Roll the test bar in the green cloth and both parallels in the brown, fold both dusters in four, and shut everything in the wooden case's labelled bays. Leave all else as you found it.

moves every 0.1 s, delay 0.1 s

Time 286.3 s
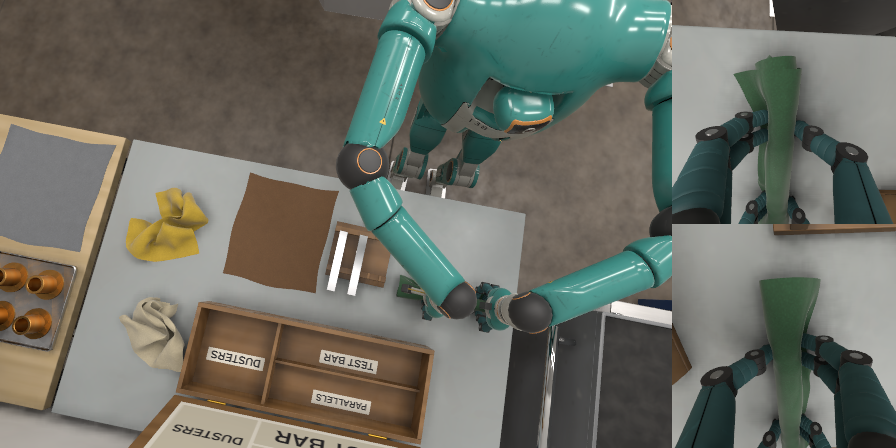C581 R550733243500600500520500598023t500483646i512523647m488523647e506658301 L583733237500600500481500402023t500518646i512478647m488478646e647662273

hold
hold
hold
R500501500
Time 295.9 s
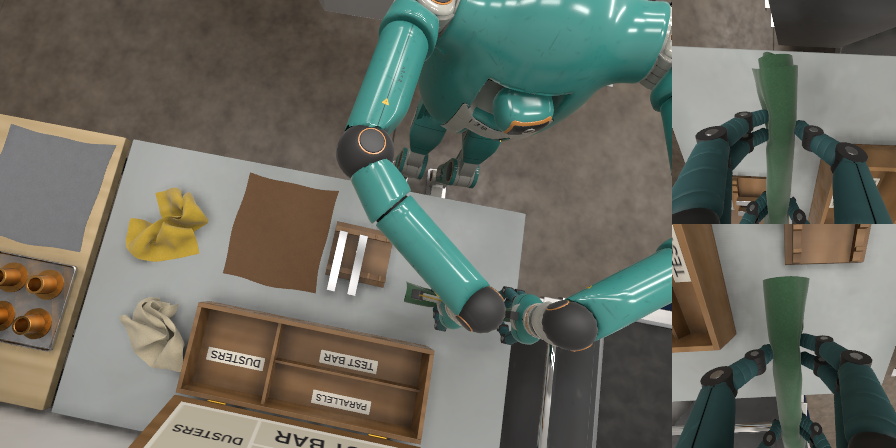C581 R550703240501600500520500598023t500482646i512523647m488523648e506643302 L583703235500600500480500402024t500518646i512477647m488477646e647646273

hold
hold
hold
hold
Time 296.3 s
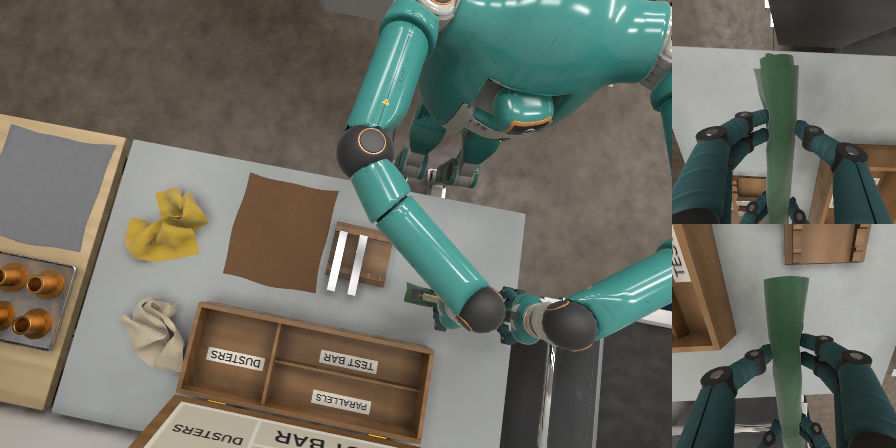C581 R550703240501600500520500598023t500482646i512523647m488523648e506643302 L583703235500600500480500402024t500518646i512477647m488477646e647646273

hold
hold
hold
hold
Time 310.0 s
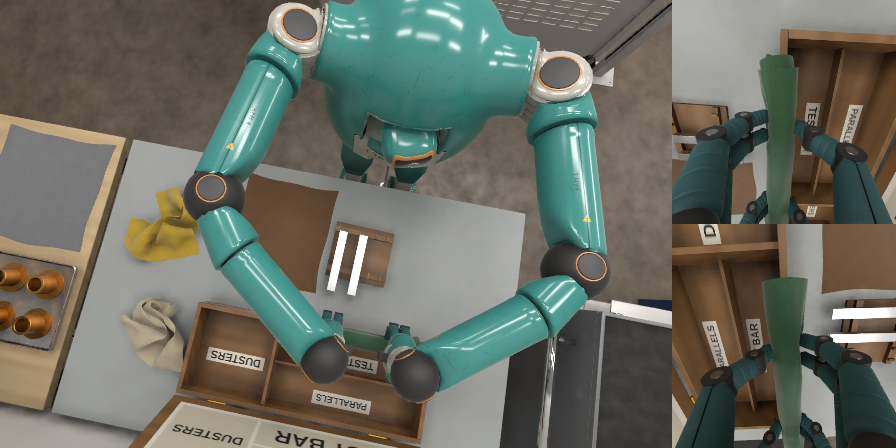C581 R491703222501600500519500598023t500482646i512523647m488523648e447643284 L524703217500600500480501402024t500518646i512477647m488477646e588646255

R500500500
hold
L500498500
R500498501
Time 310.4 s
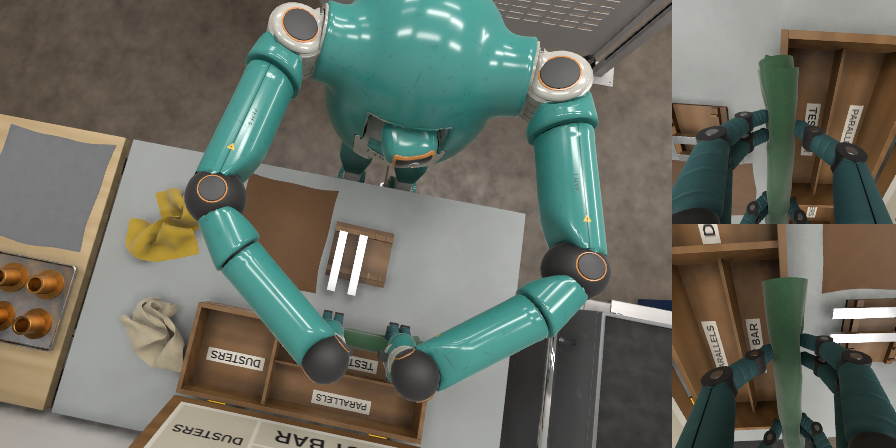C581 R491703222501600500519500598023t500482646i512523647m488523648e447643284 L524703217500600500480500402024t500518646i512477647m488477646e588647255

hold
hold
hold
hold
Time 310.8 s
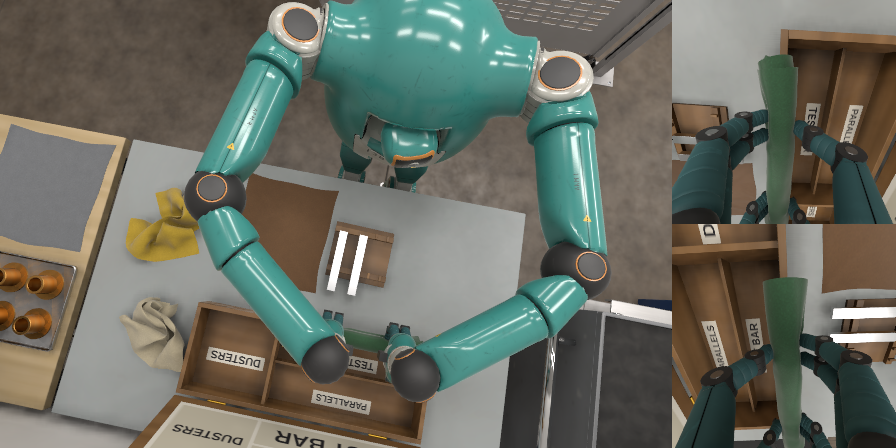C581 R491703222501600500519500598023t500482646i512523647m488523648e447643284 L524703217500600500480500402024t500518646i512477647m488477646e588646255

hold
hold
hold
hold
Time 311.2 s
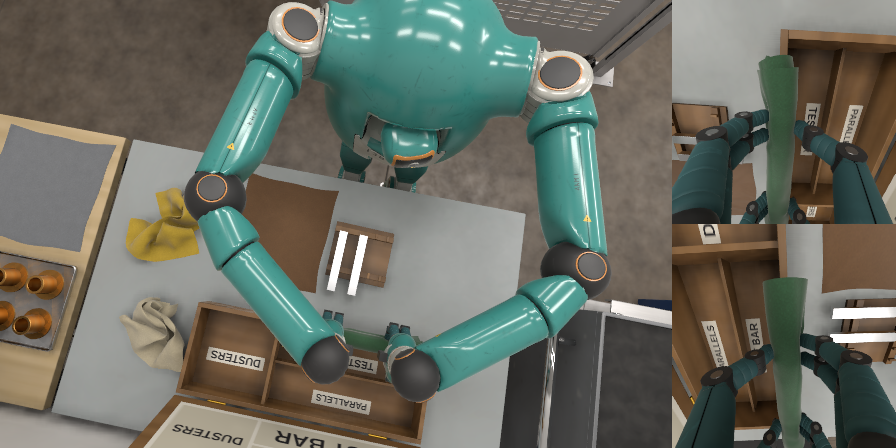C581 R491703222501600500519500598023t500482646i512523647m488523648e447643284 L524703217500600500480500402024t500518646i512477647m488477646e588646255

hold
hold
hold
hold
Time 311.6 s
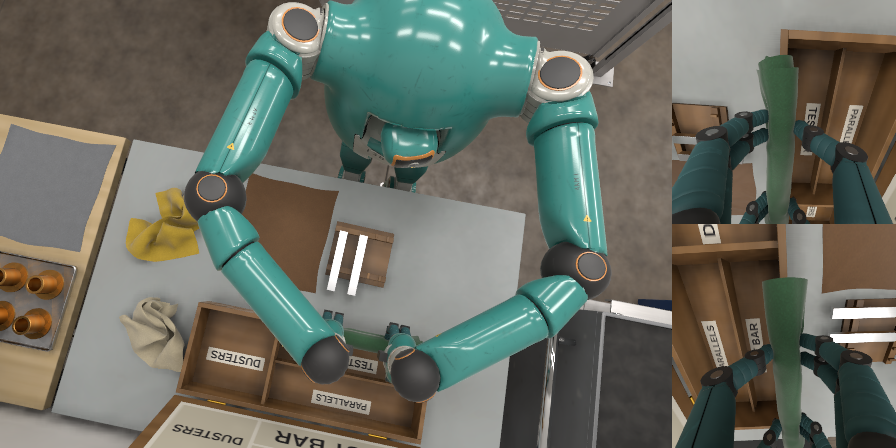C581 R491703222501600500519500598023t500482646i512523647m488523648e447643284 L524703217500600500480500402024t500518646i512477647m488477646e588646255

hold
hold
hold
hold
hold
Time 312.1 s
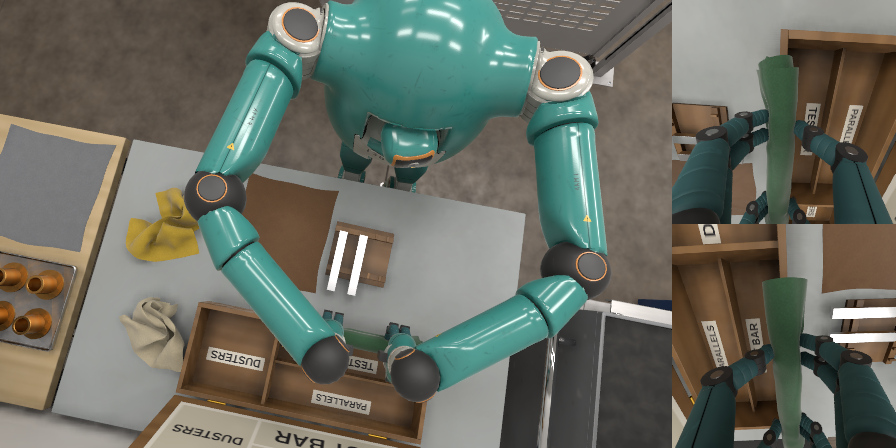C581 R491703222501600500519500598023t500482646i512523647m488523648e447643284 L524703217500600500480500402024t500518646i512477647m488477646e588646255

hold
hold
hold
hold
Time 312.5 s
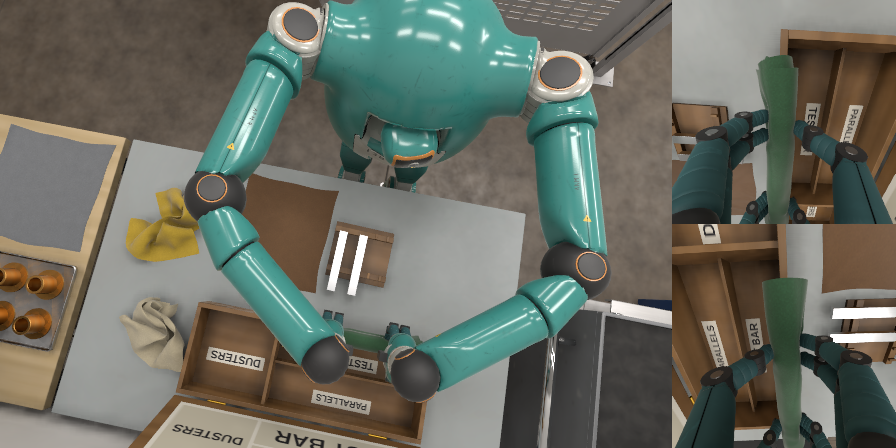C581 R491703222501600500519500598023t500482646i512523647m488523648e447643284 L524703217500600500480500402024t500518646i512477647m488477646e588646255

hold
hold
hold
hold
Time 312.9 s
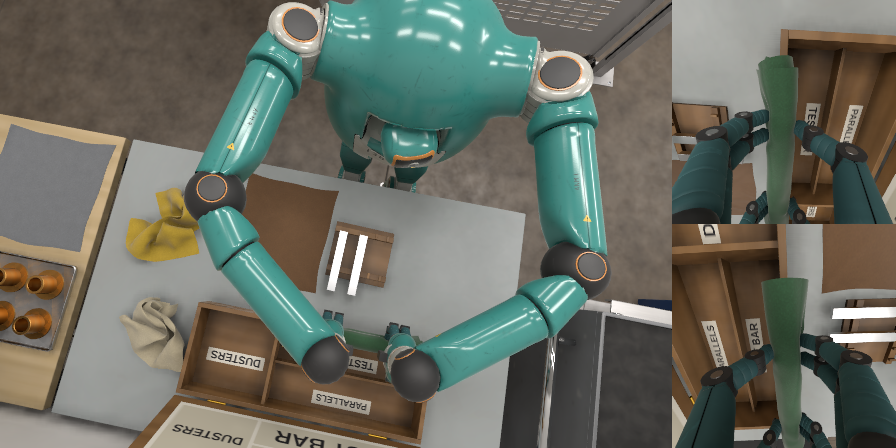C581 R491703222501600500519500598023t500482646i512523647m488523648e447643284 L524703217500600500480500402024t500518646i512477647m488477646e588647255

hold
hold
hold
hold
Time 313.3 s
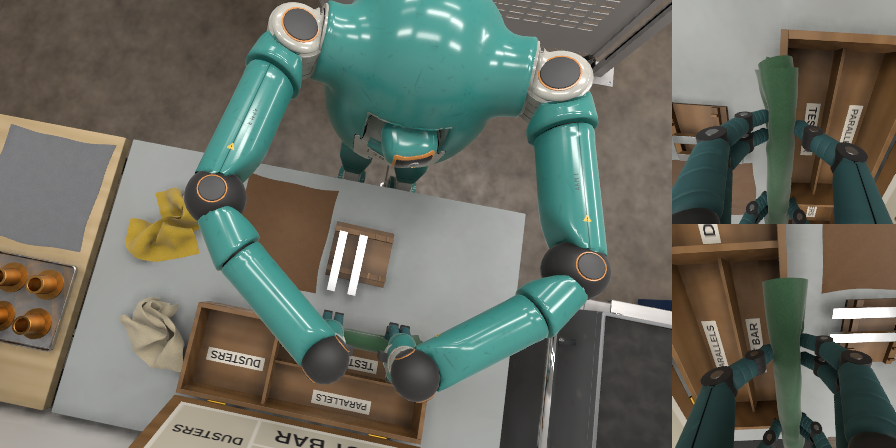C581 R491703222501600500519500598023t500482646i512523647m488523647e447643284 L524703217500600500481500402024t500518646i512477647m488477646e588646255

hold
hold
hold
hold
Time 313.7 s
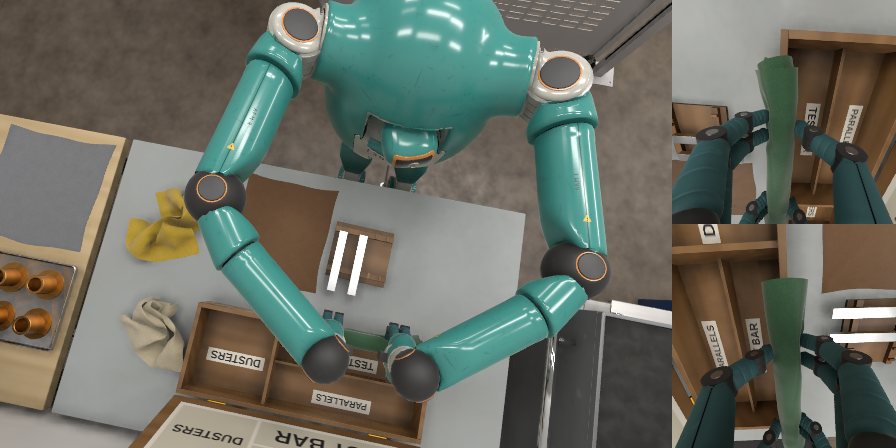C581 R491703222501600500519500598023t500482646i512523647m488523648e447643284 L524703217500600500481500402024t500518646i512477647m488477646e588646255

hold
hold
hold
hold
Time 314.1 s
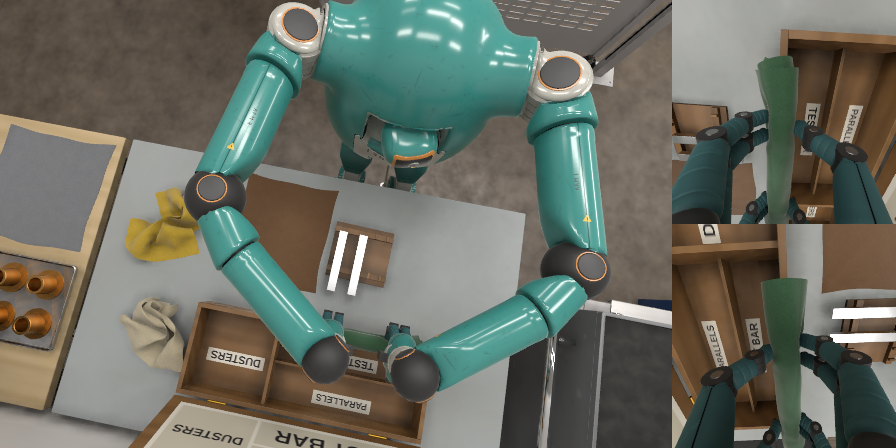C581 R491703222501600500519500598023t500482646i512523647m488523648e447643284 L524703217500600500481500402024t500518646i512477647m488477646e587647255

hold
hold
hold
hold
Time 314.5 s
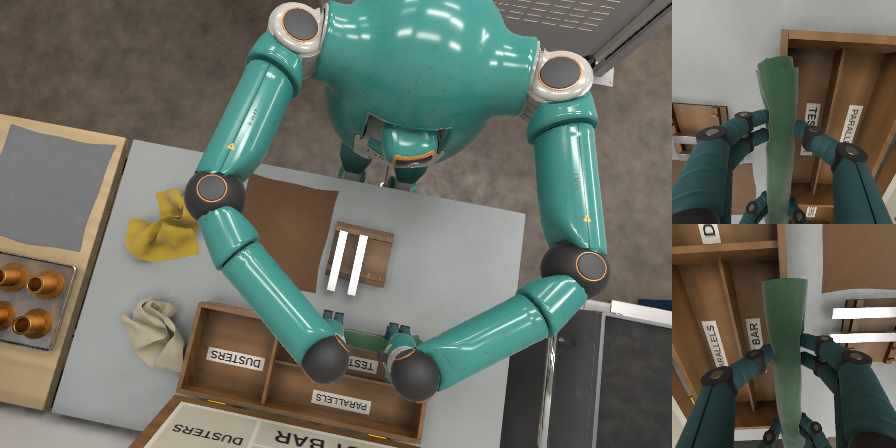C581 R491703222501600500519500598023t500482646i512523647m488523648e447643284 L524703217500600500481500402024t500518646i512477647m488477646e587646255

hold
hold
hold
hold
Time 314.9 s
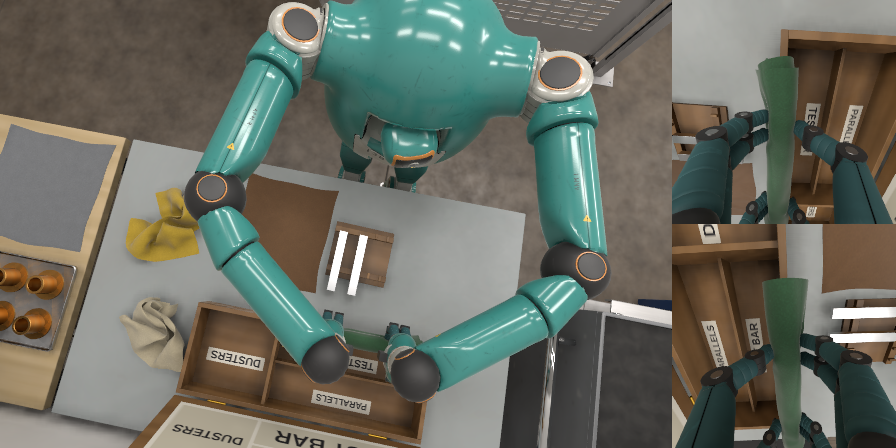C581 R491703222501600500519500598023t500482646i512523647m488523647e447643284 L524703217500600500481500402024t500518646i512477647m488477646e587646255

hold
hold
hold
hold
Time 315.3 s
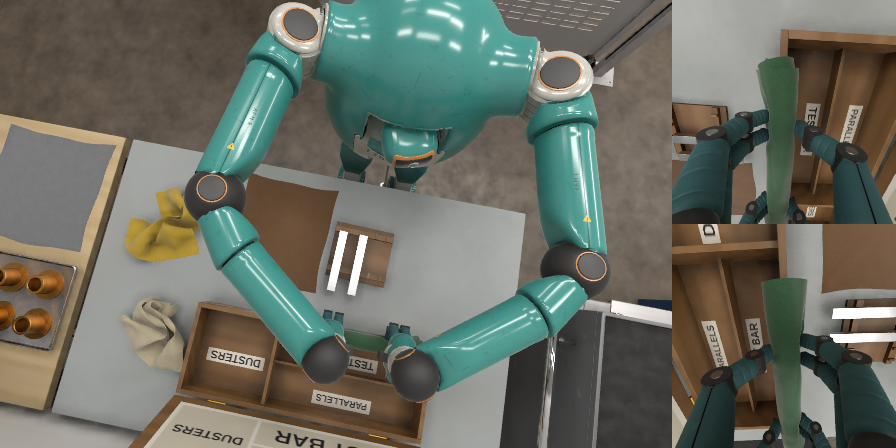C581 R491703222501600500519500598023t500482646i512523647m488523648e447643284 L524703217500600500481500402024t500518646i512477647m488477646e587647255

hold
hold
hold
hold
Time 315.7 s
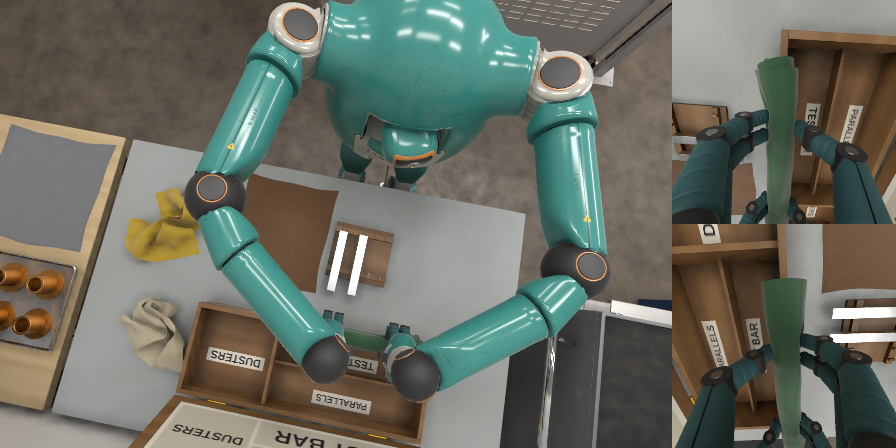C581 R491703222501600500519500598023t500482646i512523647m488523648e447643284 L524703217500600500481500402024t500518646i512477647m488477646e588647255

hold
hold
hold
hold
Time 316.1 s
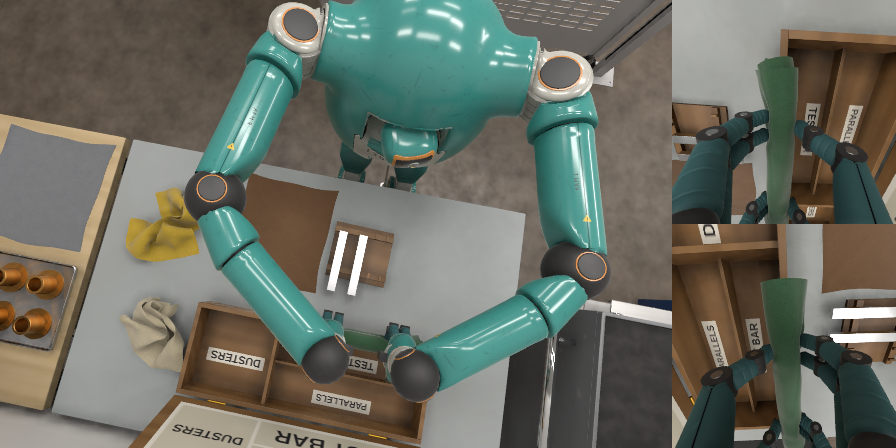C581 R491703222501600500519500598023t500482646i512523647m488523647e447643284 L524703217500600500481500402024t500518646i512477647m488477646e587647255

hold
hold
hold
hold
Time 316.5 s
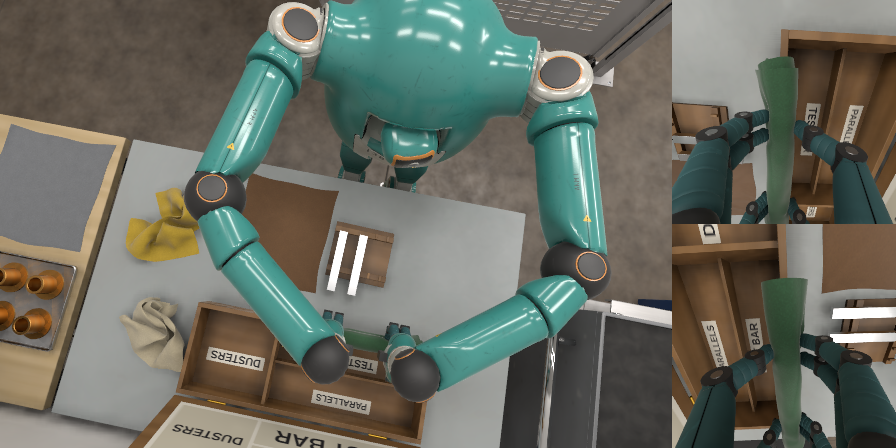C581 R491703222501600500519500598023t500482646i512523647m488523647e447643284 L524703217500600500481500402024t500518646i512477647m488477646e587647255

hold
hold
hold
hold
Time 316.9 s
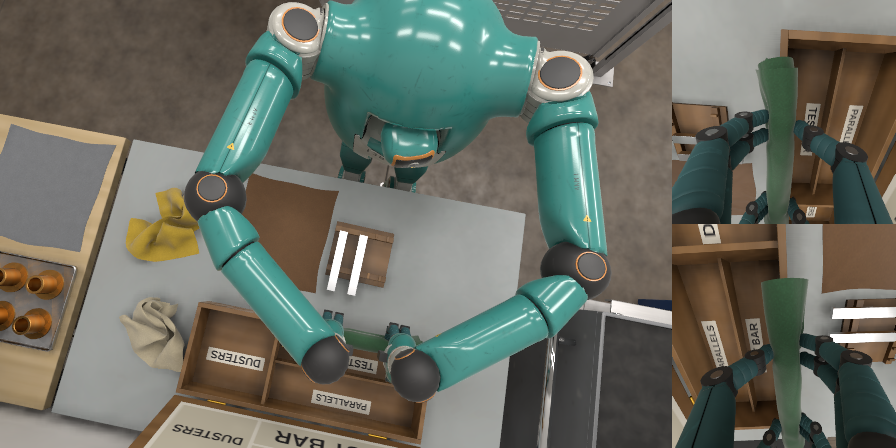C581 R491703222501600500519500598023t500482646i512523647m488523647e447643284 L524703217500600500481500402024t500518646i512477647m488477646e588646255

hold
hold
L500498500
R498499496 L499498496
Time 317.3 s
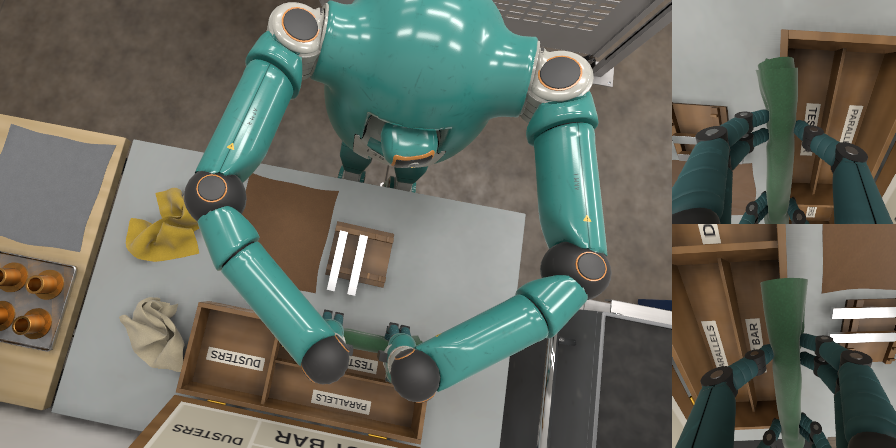C581 R491703222501600500519500598023t500482646i512523647m488523647e447643284 L524703217500600500481500402024t500518646i512477647m488477646e588647255

R497499490 L497499491
R495500485 L496500485
R495501482 L495501482
R495502482 L495501482
